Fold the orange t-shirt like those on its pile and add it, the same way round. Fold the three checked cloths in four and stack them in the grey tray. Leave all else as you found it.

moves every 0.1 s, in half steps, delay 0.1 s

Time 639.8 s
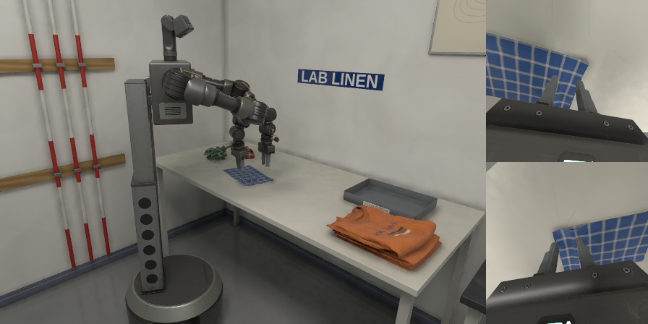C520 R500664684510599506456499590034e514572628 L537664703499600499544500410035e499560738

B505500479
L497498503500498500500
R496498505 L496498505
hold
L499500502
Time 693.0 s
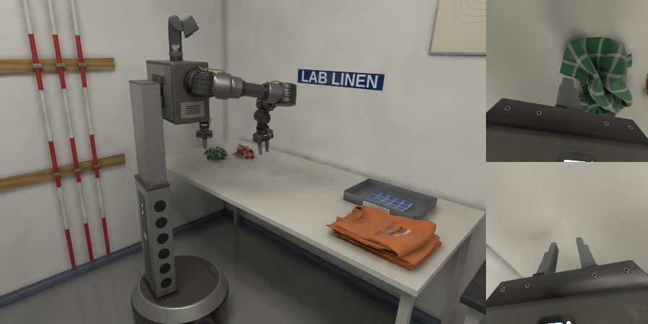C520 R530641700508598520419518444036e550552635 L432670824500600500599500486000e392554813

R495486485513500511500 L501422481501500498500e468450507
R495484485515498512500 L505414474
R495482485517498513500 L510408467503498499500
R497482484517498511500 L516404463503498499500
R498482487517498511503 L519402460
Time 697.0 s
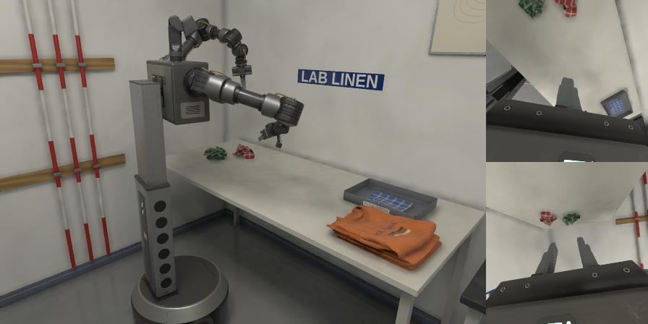C520 R528618689460552576417514447039e545561577 L501559744512599507599489495000e441477771

R500498500 L473530528500500500507
L460542541499500502508
L448556555499502502500
R499500502 L441564562499502502510
L436570564499502504500
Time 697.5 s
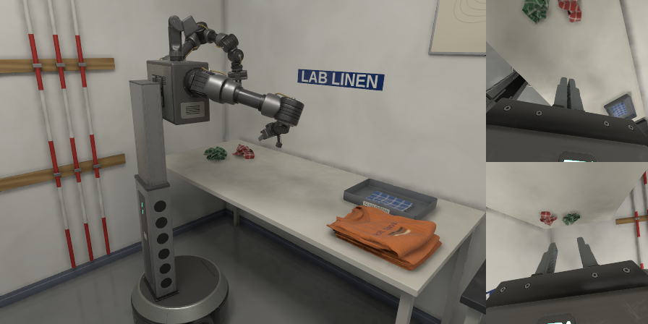C520 R528617689460552576417514447039e545560577 L494567752511599507599489495010e437481779

L437572562499502504503e457542559
L439574563e456542556
L441574562499502502503
L442574560499502502500
L441576562499502504503
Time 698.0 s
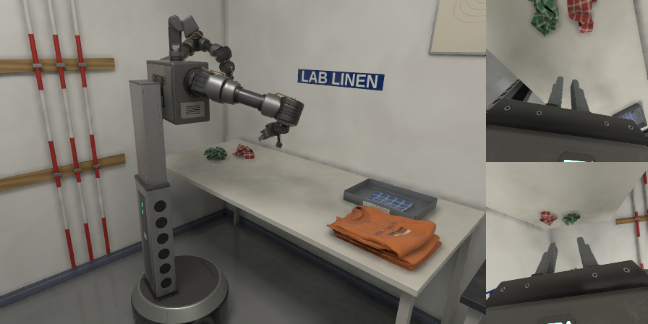C520 R528617689460552576417514447039e545560577 L478586768509599506599492493016e425494796

L443576562
L444576560499502502504
L445576558499502502500
L445578557499502502503e447574540
L446578559499502504500
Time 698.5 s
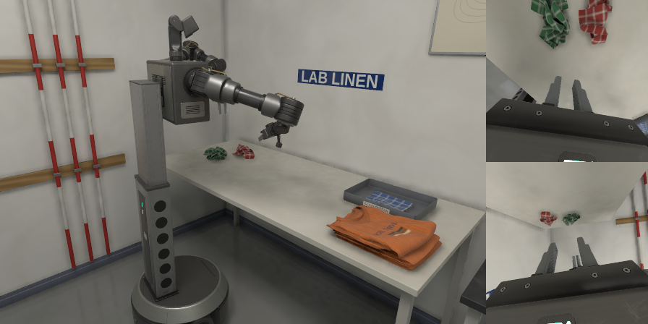C520 R528617689460552576417514447039e545560577 L467603781507600504599493491026e416505805

L447580557499502504503
L449580558e444574526
L450580556501502503503e442576524
L450582556e444578518
L450582556499502502500e446570512
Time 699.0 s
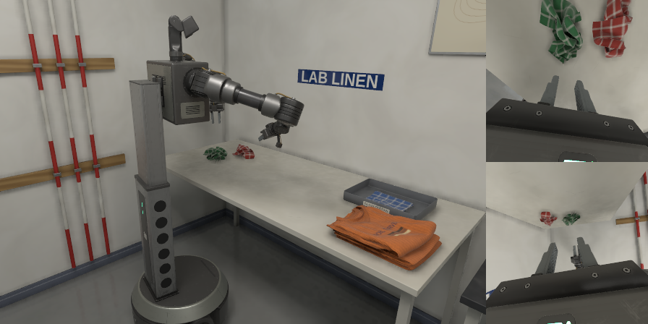C520 R528617689460552576417514447039e545560577 L454624797504600504599496490032e400526813

L450582554499502502500
L452582555499502502500
L453584553499502502500
L455586552497502501500e468556499
L457588553497502501500e473554499
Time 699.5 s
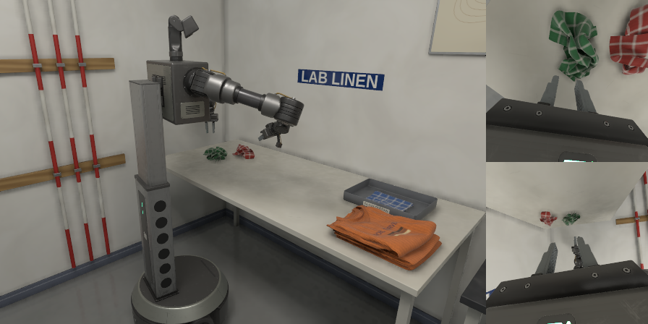C520 R528617689460552576417514447039e545560577 L443644809502600502599498488032e391540815

L459590555499502502500
L461590554499502502500
L464586551499502502500
L466582545
L470570540500502500500
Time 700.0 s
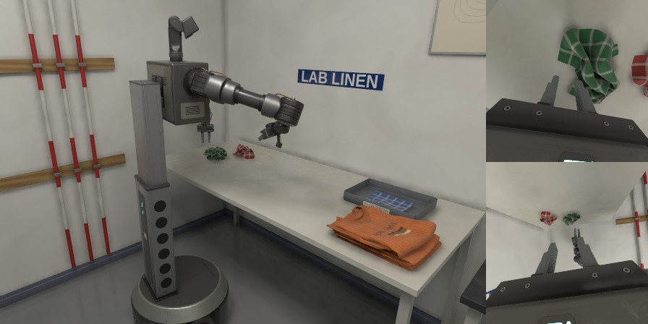C520 R528617689460552576417514447039e546561577 L434663821500600500599500486032e390549814

L479550528
L487532519
L495514509500500500500
hold
L500500500
